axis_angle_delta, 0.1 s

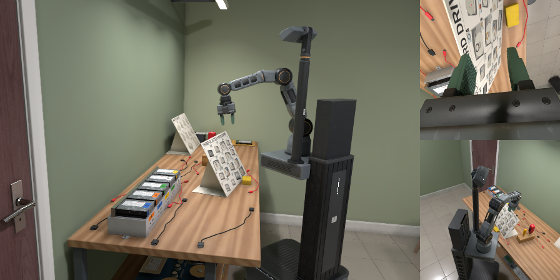R 268 383 332, -12 -11 -99, -73 -66 16, 46. Base. Camera -1139 1534 598, 79 -58 -20, -58 -81 3

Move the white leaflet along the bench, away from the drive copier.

position: -1.0 6.0 -1.3; rotation: -0.05 0.17 -0.98 4.1
base: 0.0 0.0 0.0
